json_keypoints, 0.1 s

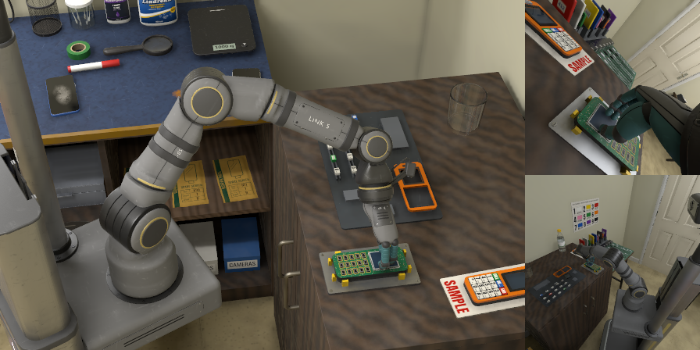R 442 -253 37, 1 0 -100, -41 -91 -1, 18, tips 13 23 103, 18 52 104, 3 54 104. Base. Camera -300 -1044 1305, 37 61 -70, 85 -53 -1
{"arm": {"points": [440.0, -252.6, 157.2, 449.1, -235.5, 37.3, 433.9, -269.8, 37.1], "thumb": [12.8, 23.1, 103.4], "index": [17.8, 52.0, 104.0], "middle": [3.4, 54.5, 104.2]}, "base": [0.0, 0.0, 0.000]}

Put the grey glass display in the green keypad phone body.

{"arm": {"points": [441.0, -253.4, 159.1, 448.3, -238.1, 39.1, 434.5, -269.0, 39.1], "thumb": [12.8, 26.1, 103.5], "index": [17.8, 53.0, 105.0], "middle": [3.3, 53.9, 104.7]}, "base": [0.2, 0.1, 0.000]}
